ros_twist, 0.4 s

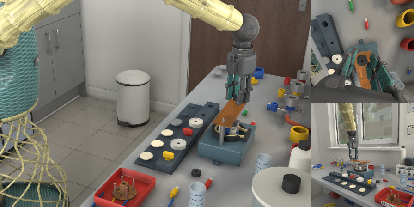R 933 -231 159, 0 0 -100, 60 -80 0, 36. Camera 680 -1482 747, -1 90 -45, 100 2 1

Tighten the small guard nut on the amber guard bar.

twist: {linear: {x: -0.001, y: -0.001, z: -0.001}, angular: {x: -0.01, y: 0.00, z: 2.00}}
gripper: {position: 0.037}
